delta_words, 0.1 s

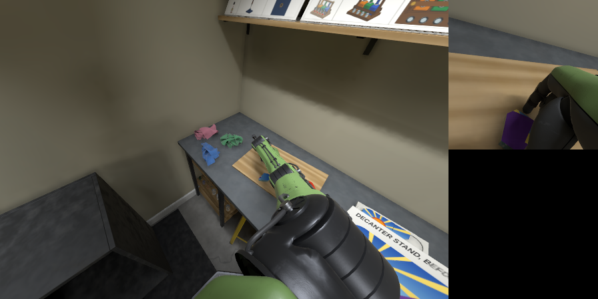R 274 710 621, -3 99 15, 98 0 19, 40, tips 15 9 124, 15 84 125, 6 44 75, -10 40 66. Base. Head -40 45. Camera 742, 0 71 71, 100 0 0

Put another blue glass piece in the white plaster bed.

R right 1 down 3 tipaway 1 open 1t500500500i500499500m500500500r500500500 B500500500 E501500
